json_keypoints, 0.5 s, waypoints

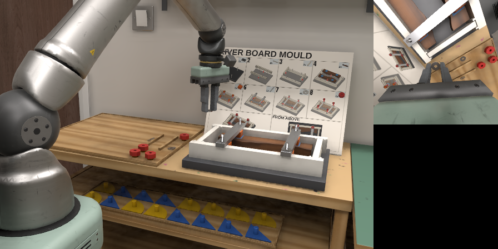R 614 -141 125, 0 0 -100, -86 51 0, 23. Base. Camera -430 -472 375, 90 35 -27, 36 -93 2
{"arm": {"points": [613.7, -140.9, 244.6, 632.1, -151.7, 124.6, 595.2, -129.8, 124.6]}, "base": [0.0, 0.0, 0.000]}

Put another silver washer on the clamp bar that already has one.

{"arm": {"points": [629.4, -328.7, 265.3, 643.7, -337.3, 145.3, 615.1, -320.3, 145.3]}, "base": [0.0, -0.2, 0.000]}
